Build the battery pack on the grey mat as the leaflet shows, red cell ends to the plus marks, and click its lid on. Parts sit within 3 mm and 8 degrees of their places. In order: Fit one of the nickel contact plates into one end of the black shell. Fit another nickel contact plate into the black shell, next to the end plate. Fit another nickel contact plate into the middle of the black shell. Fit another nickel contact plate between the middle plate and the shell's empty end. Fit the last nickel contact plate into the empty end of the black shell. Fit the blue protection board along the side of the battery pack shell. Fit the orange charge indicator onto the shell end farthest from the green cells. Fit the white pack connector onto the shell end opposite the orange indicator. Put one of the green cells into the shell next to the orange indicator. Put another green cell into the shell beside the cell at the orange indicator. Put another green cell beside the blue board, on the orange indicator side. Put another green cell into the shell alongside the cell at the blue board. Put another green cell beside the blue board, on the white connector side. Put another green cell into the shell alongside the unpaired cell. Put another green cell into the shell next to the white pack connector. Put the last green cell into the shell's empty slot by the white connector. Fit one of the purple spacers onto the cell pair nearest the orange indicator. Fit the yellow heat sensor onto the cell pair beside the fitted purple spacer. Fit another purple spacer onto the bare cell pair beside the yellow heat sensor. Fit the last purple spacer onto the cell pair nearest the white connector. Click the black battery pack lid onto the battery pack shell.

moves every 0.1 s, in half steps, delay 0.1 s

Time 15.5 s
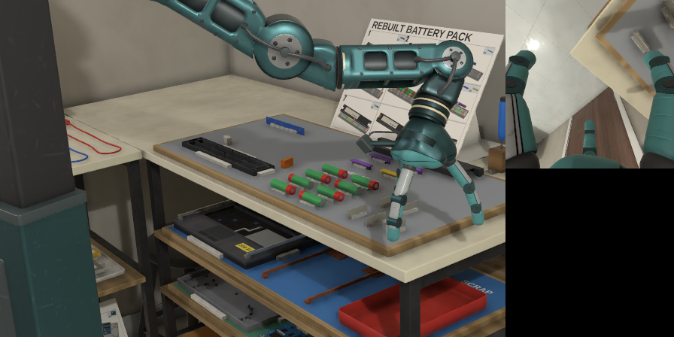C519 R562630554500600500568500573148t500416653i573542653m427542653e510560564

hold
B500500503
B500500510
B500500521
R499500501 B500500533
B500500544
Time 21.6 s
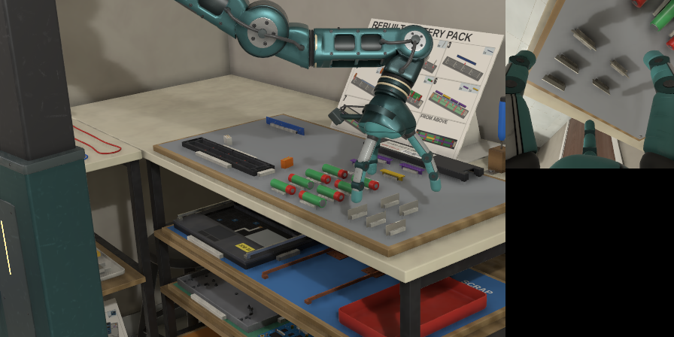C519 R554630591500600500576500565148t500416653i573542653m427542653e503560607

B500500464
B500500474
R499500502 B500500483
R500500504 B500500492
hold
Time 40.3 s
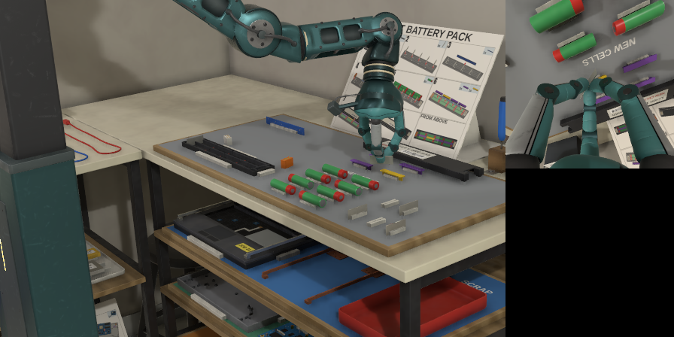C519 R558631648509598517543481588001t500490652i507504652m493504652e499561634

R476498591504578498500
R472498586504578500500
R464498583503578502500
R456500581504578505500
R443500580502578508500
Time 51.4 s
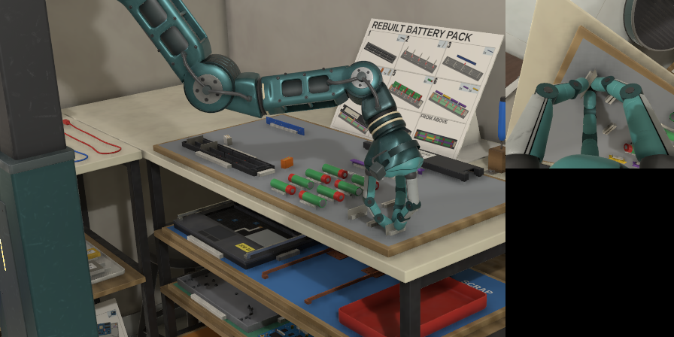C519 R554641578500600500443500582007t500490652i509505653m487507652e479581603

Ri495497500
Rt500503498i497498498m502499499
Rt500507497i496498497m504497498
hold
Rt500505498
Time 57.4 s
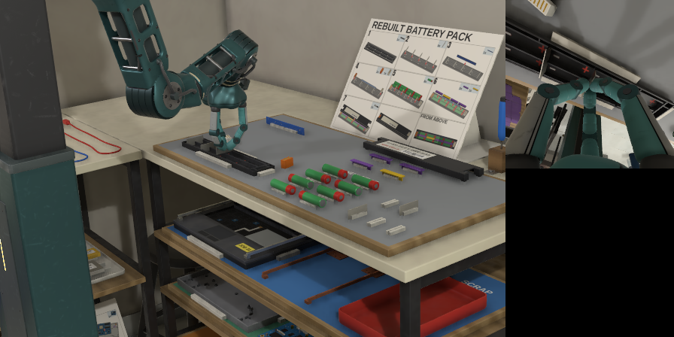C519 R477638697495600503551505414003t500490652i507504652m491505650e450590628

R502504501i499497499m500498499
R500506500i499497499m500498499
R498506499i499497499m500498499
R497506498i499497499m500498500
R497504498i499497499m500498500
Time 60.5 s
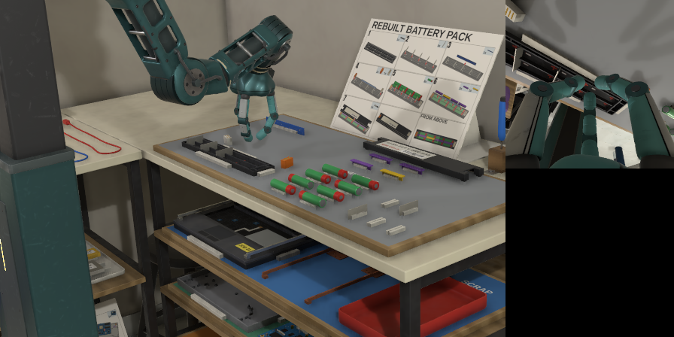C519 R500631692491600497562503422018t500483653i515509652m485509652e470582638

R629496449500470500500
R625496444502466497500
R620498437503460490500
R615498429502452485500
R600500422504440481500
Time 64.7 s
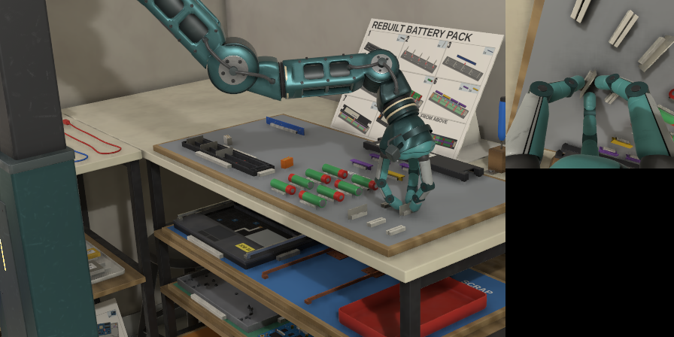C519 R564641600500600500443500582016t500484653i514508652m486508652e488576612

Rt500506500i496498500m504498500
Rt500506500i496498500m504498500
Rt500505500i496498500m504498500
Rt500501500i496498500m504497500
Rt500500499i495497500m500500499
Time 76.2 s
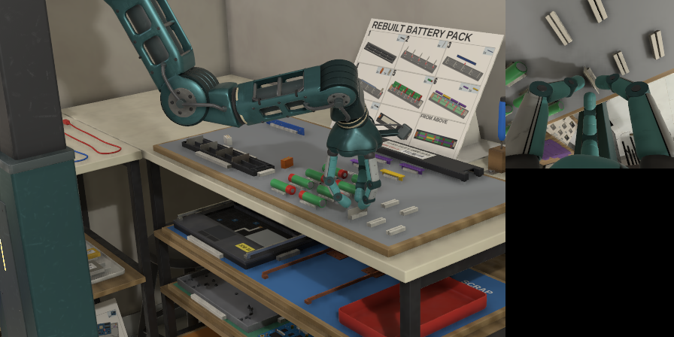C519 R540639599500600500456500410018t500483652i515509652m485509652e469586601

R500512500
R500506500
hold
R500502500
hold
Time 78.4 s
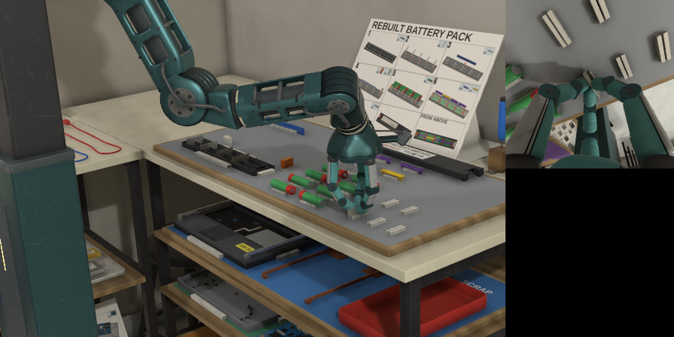C519 R540641599500600500456500410003t500491653i510506653m493504651e469586601

R489448519t500503499i496498498m501500500
R472448544
R452458576
R437472602
R429484614m502499499
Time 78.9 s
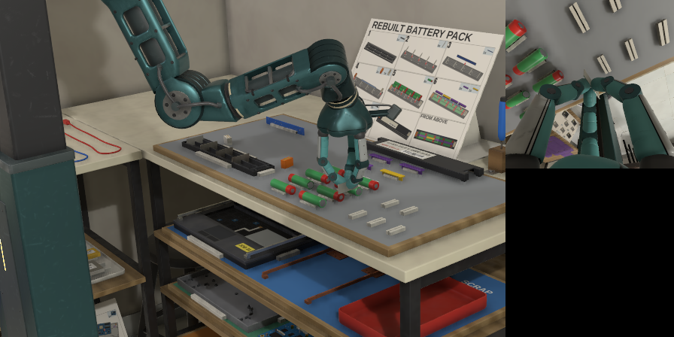C519 R534629610501600500456500410002t500492652i509505652m492504651e461590607

R428490616t500504498i495497497
R428494616
R428498616
R428502616
R429504614
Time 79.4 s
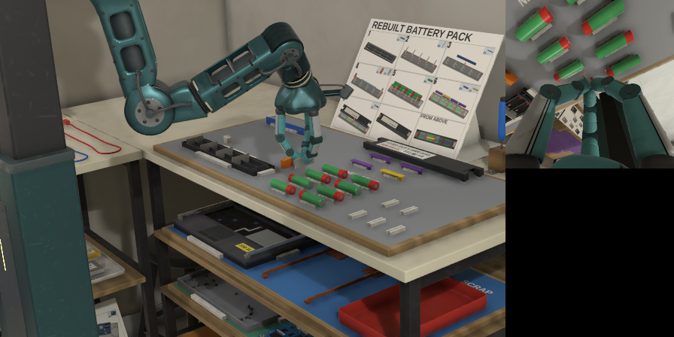C519 R515627640501600499456500410002t500492652i509505652m492504651e445593613

R429508614
R433514611
R441522598
R452528576
R472536546
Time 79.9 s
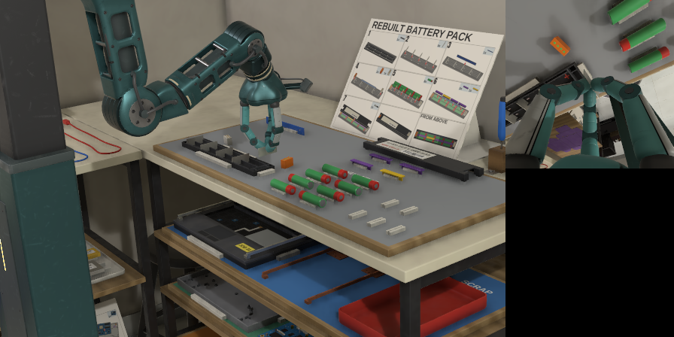C519 R498630667501600499456500410002t500492652i509505652m492504651e440593614

R489540519
R499528502t500503499i496498498
hold
hold
hold
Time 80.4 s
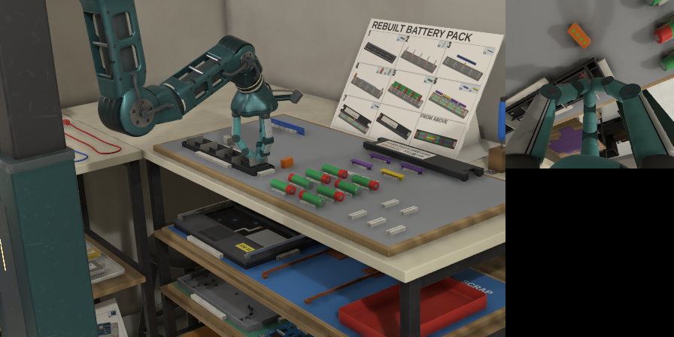C519 R496637671500600500456500410002t500492652i509505652m492504651e439593613

R499500502500498500500
R499502502498496499500
R499504502
R500506500
hold
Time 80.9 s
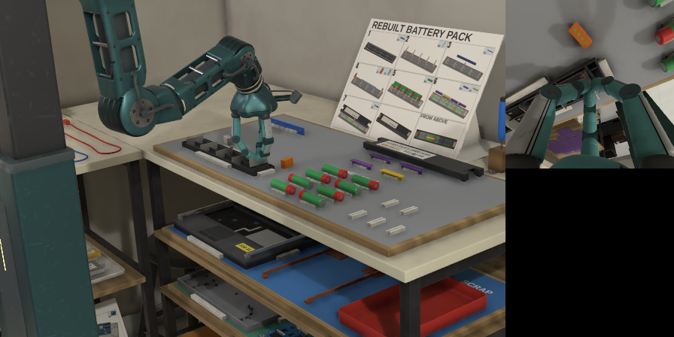C519 R496637671501600499458500409002t500492653i509505652m492504651e439593613

hold
hold
R500502500
R500504500t500503498i496499498
R498506499i496499498
R497506498
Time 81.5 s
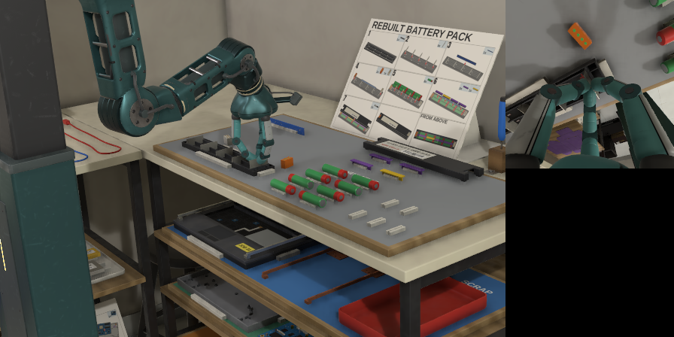C519 R496638671501600499458500409002t500492652i509505652m492504651e439593613

R497506498
hold
R498502499
hold
hold
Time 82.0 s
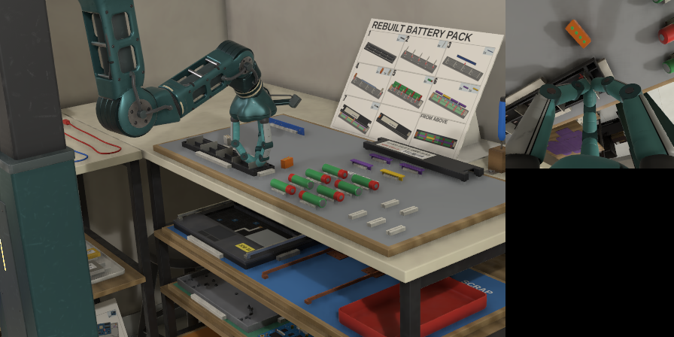C519 R495639671501600499458500409002t500492652i509505652m492504651e438593612

Ri496499498
Rt500502499i497499499m501499500
Rt500501500i499500500m501500500
Rt500499500i501500500m499500500
Rt500499500i501501500m499501500
Rt500498500i502501500m498501500
Rt500497500m497502500
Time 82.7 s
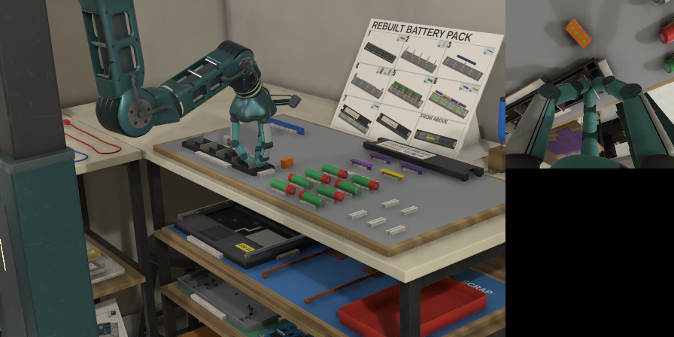C519 R495639671501600499458500409004t500491652i511506653m492505651e438593612

Rt500494500i504502500m495503500
Rt500494500i503502500m496502501
Rm497502501
hold
hold
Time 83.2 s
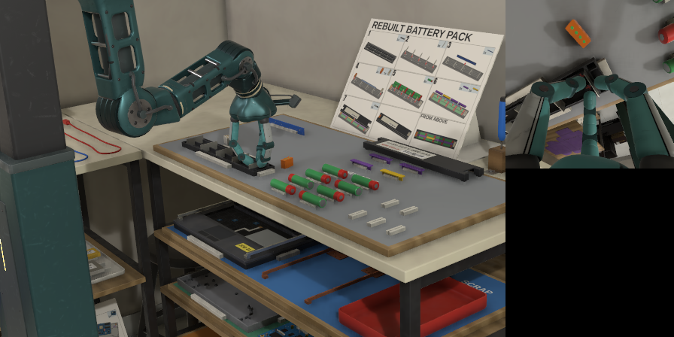C519 R495639671501600499458500409016t500484652i515508653m487508652e438593612

hold
R501480498t500499500m498501501
R502460504500496500500
R513456524496478502500
R524464549491454507500
R536470573489432507500
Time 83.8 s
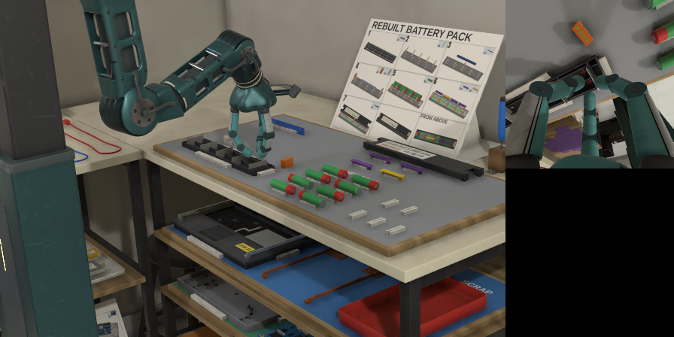C519 R496632674500600498467498406018t500483652i515508653m485509653e445592618

R542474586488418509500
R540476589490412508500
R536476587493408508500
R533476581497408505500
R532478575498410503500
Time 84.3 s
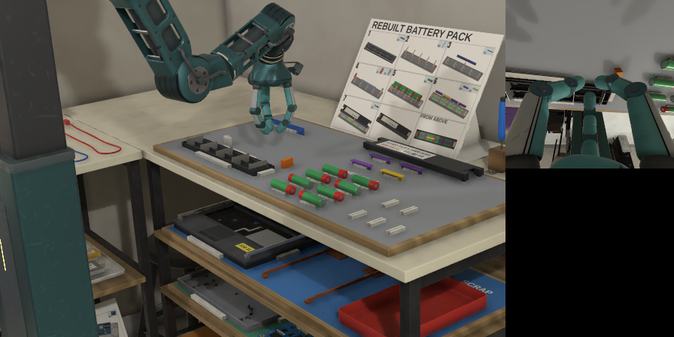C519 R506626695499599488541489409018t500483652i515508653m485509653e469580643

R529480569500412500500
R525480567504412498500
R521480562506410494500
R517482557505410491500
R514484550506408490500
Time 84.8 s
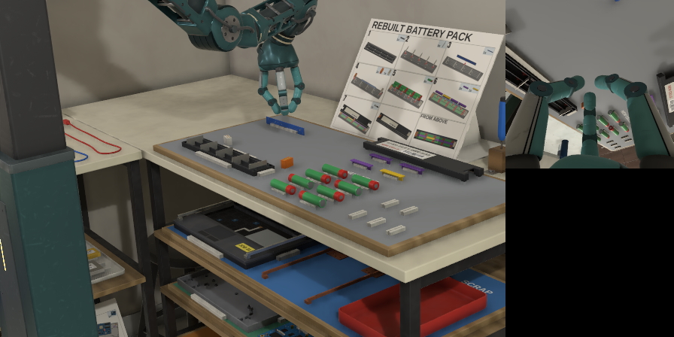C519 R513621712510599492593488466018t500483652i515508653m485509653e481559662

R511484544507408488500
R510484538507408488500
R507484535507408488500
R505486531508408491500
R502488527507408492500
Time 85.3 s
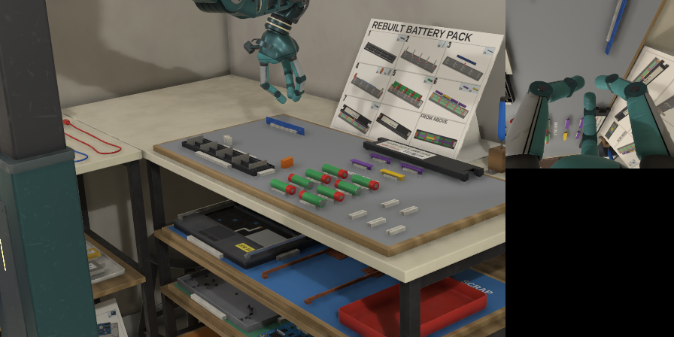C519 R516617723519597511587478543018t500483652i515508653m485509653e481546672

R503486525507408492500
R502488524507408492500
R500488523506408494500
R500488523506406494500
R499490521506408494500
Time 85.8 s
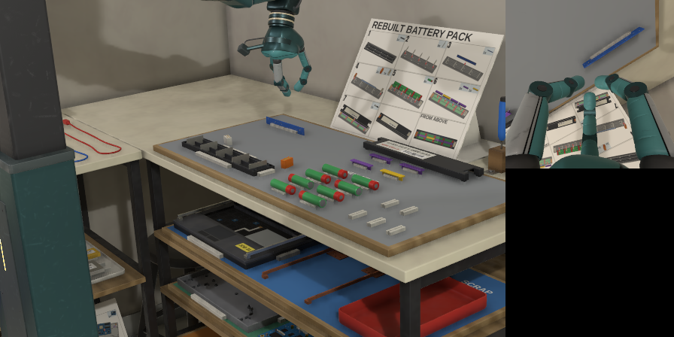C519 R516614730507595529527470591018t500483652i515508653m485509653e480542676

R500490519506408494500
R500490519506408494500
R500490519505408491500
R498490520503408490500
R498492520503408488500
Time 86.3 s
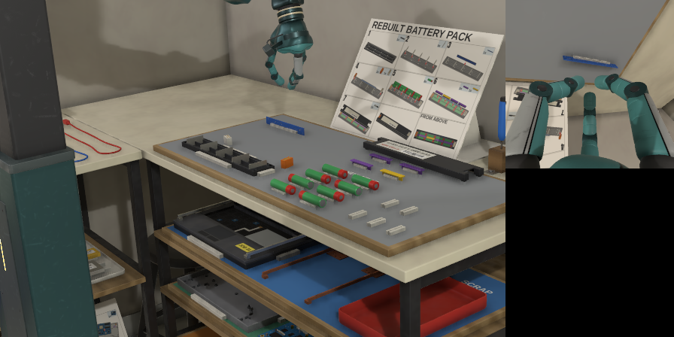C519 R516611735486594531450466580018t500483652i515508653m485509653e479542676

R499490521504408486500
R499492518502410485500
R499492521500410481500
R498494520497410477500
R498494520497412475500
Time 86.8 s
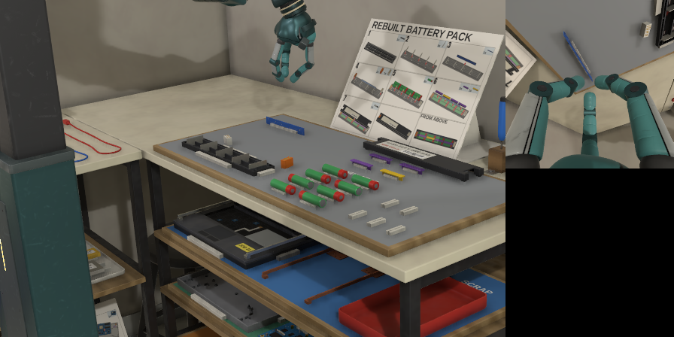C519 R515609740479596516404476517018t500483652i515508653m485509653e476545677

R498494520496416472500
R499496518495426474500
R498498515494436475500
R500500512495452481500
R499504509495466485500
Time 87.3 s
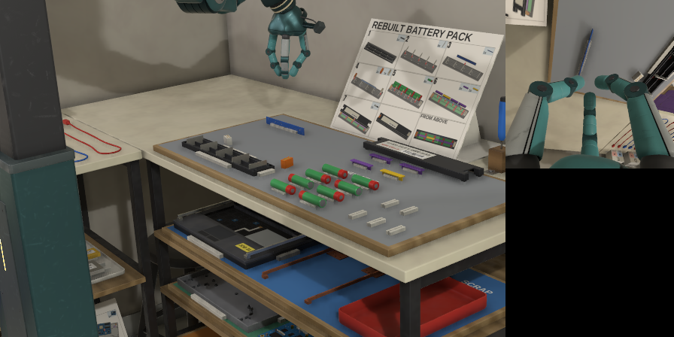C519 R515608744495600502412497453018t500483652i515508653m485509653e471550676

R500502504498482492500
hold
hold
R500500500
R500508500e502506501
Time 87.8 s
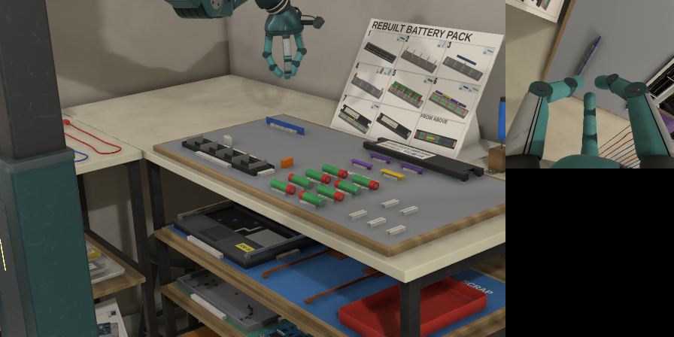C519 R515608744500600500418500443018t500483652i515508653m485509653e470551676

R500522500e501520503
R500538500e502534501
R500552500e502540501
R500550500e502540501
R500542500e502538501
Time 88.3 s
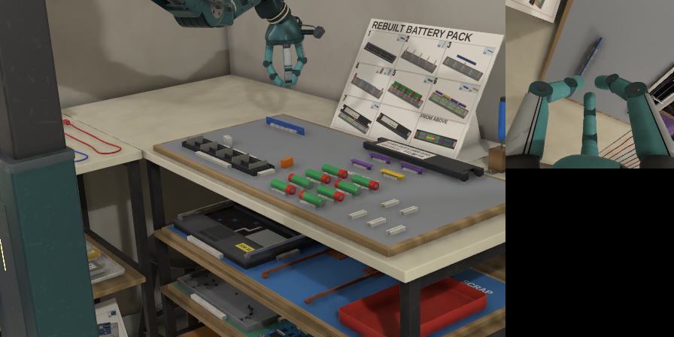C519 R515617744500600500417500444018t500483652i515508653m485509653e470559676

R500536500500500500500e502538501
R500538500e502540501
R500542500e500542500
R500542500e500542500
R500540500e500542500
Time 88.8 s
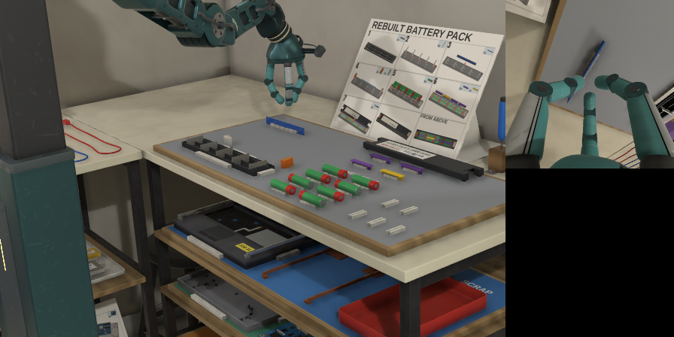C519 R515627745500600500417500444018t500483652i515508653m485509653e470570676

R500536500e500542500
R500528500e500542500
R500514500e500526500
hold
hold
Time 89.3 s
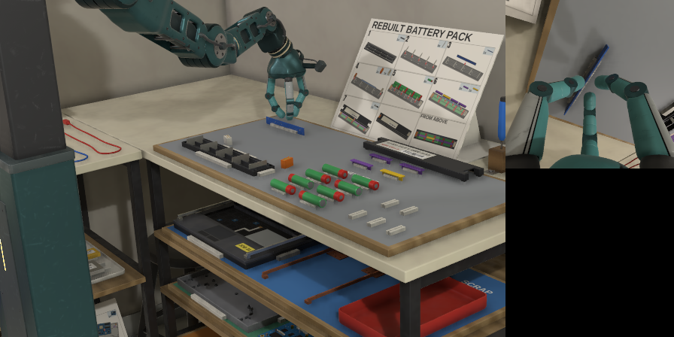C519 R516634745500600500417500444018t500483652i515508653m485509653e470577676

hold
hold
R500510500
R501516498
R501520498
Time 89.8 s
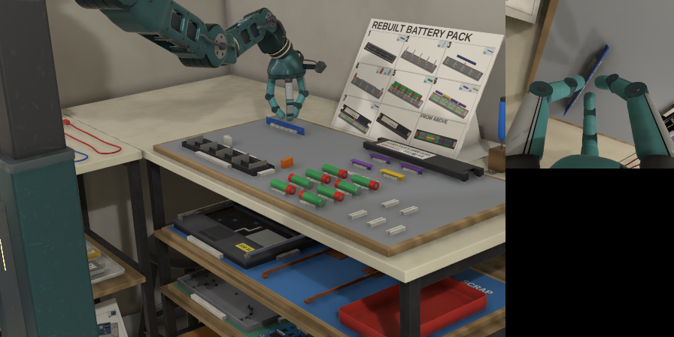C519 R515636745500600500418500443018t500483652i515508653m485509653e470577676

R501522498
R500520500
R500518500
R500512500
R500508500
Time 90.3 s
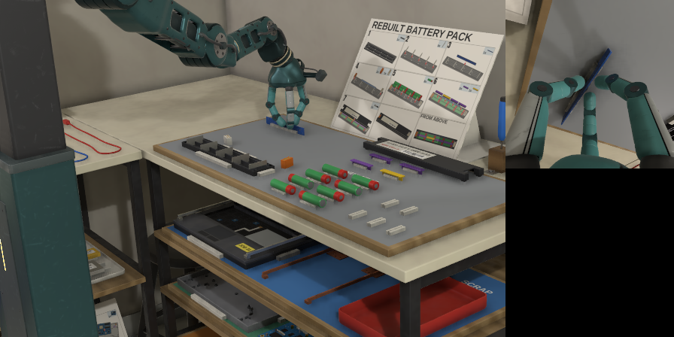C519 R516640744500600500417500444018t500483652i515508653m485509653e470577676

R500504500
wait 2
Rt500505500i495497500m505497500
hold
Rt500505500i494497500m505497500
Rt500505500i493496499m500500499
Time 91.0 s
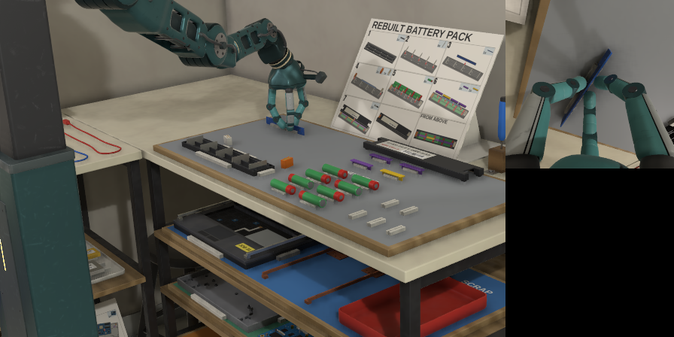C519 R515641744500600500417500444011t500487653i512507654m488507653e470577676

Rt500505500i493496499
Rt500501500m502499499
Rt500504497i492495495m507496497
Rt500505496i490494493m509495496
Rm507496497
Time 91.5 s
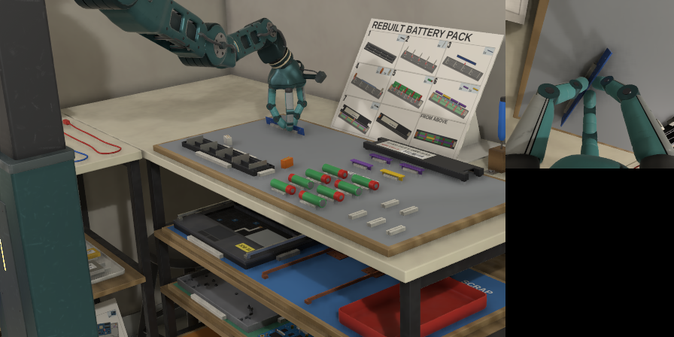C519 R515641744500600500417500444006t500489653i510506655m491505652e470577676

hold
Rt500505498
Ri491495495
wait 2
R502484504
R501468503
R498452496500500500500
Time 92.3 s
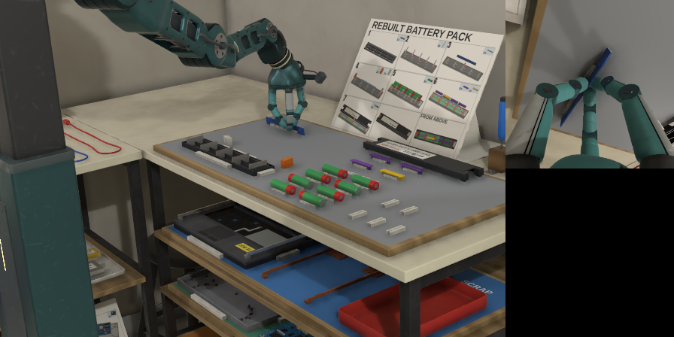C519 R516639745500600500417500444002t500489652i507504652m493504651e470577676

R492450486497502501500
R481456473497504501500
R472470457497504501500
R463482445497504501500
R461486437497504501500
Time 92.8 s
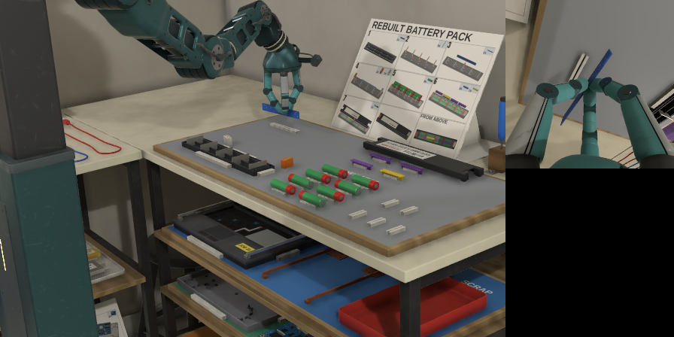C519 R511629738500600499416500446002t500489652i507504652m493504651e466587670

R456492429
R454496426498502499500
R449500418
R444502410498500499500
R441506404498496499500
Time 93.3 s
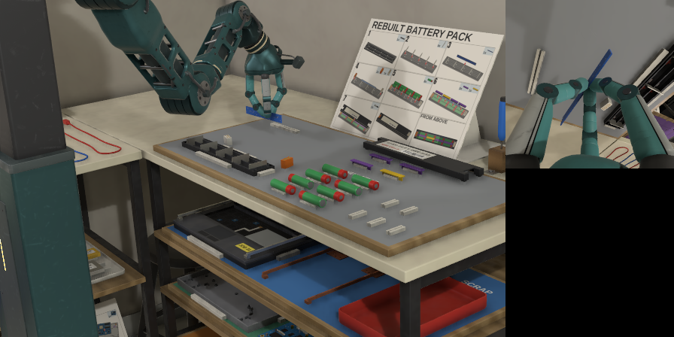C519 R499627719501600499415501447002t500489652i507504652m493504651e458603656

R441512404
R446518414497496501500
R454524428496496502500
R469530454496496502500
R485532475
